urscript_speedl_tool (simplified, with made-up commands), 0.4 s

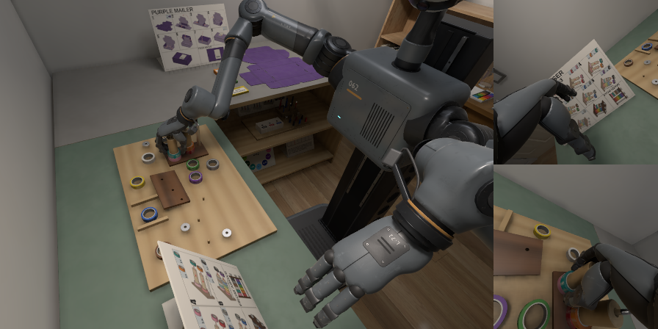R -222 603 656, 1 100 2, -100 1 8, 43, tips 17 14 123, 26 74 125, 6 73 125, -13 42 57. L 158 391 151, 0 100 0, 90 0 44, 96, tips 17 13 122, 29 -106 123, 6 -107 125, -18 -107 121. Base. Camera 660, 4 71 70, 100 -5 0

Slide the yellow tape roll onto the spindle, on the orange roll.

right: speedl(in_tool([0.025, 0.016, -0.110, -0.02, -0.01, -0.32]), a=5)
right: rq_move(90)
right: set_thumb([0.000, -0.017, 0.000])
right: set_index([0.003, 0.023, 0.000])
right: set_middle([0.000, 0.032, 0.000])
right: set_ring([0.000, -0.005, 0.020])
left: speedl(in_tool([0.000, 0.000, 0.000, 0.00, 0.00, 0.00]), a=5)
left: rq_move(0)
left: set_thumb([0.000, 0.000, 0.000])
left: set_index([0.000, 0.000, 0.000])
left: set_middle([0.000, 0.000, 0.000])
left: set_ring([0.000, 0.000, 0.000])
set_base([0.000, 0.000, 0.000])
